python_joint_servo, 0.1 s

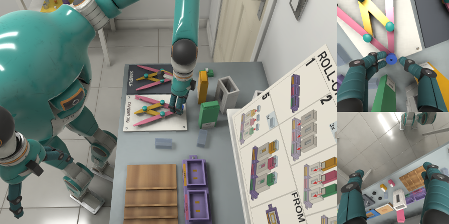R joints 23 127 32 121 133 -91 -40, 340 -278 210, 0 0 -100, 0 100 0, 126, tips 0 -75 146, 12 74 147, -12 74 147. L joints 139 72 -112 117 -71 67 158, 452 177 43, 0 -2 -100, -5 100 -2, 27, tips 0 23 146, 12 -22 147, -12 -22 147. Torso joints 387. Base. Camera 707 -352 823, -29 50 -81, 87 49 -1
right.servo_j([0.398, 2.210, 0.564, 2.117, 2.323, -1.597, -0.698])
right.gripper.move(0.126)
right.move_thumb(0.000, -0.075, 0.146)
right.move_index(0.012, 0.074, 0.147)
right.move_middle(-0.012, 0.074, 0.147)
left.servo_j([2.424, 1.255, -1.947, 2.048, -1.245, 1.173, 2.756])
left.gripper.move(0.027)
left.move_thumb(0.000, 0.023, 0.146)
left.move_index(0.012, -0.022, 0.147)
left.move_middle(-0.012, -0.022, 0.147)
torso.move(0.387)
base.move(0.000, 0.000, 0.000)

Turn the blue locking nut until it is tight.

right.servo_j([0.399, 2.209, 0.564, 2.117, 2.323, -1.598, -0.697])
left.servo_j([2.424, 1.255, -1.946, 2.048, -1.245, 1.174, 2.752])
left.gripper.move(0.026)
left.move_thumb(0.000, 0.020, 0.146)
left.move_index(0.012, -0.019, 0.146)
left.move_middle(-0.012, -0.019, 0.147)
